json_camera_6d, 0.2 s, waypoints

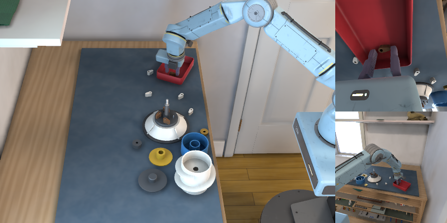R 34 -158 1789, 2 60 80, 93 28 -24, 33. Base. Camera 1158, 4 -72 -69
{"arm": {"position": [0.034, -0.158, 1.789], "rotation": [0.367, -0.747, 0.555, 0.930, 0.279, -0.239], "gripper": 0.033}, "base": [0.000, 0.000, 0.000]}

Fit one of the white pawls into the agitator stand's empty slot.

{"arm": {"position": [0.029, -0.177, 1.772], "rotation": [0.399, -0.721, 0.567, 0.917, 0.299, -0.265], "gripper": 0.021}, "base": [0.000, 0.000, 0.000]}
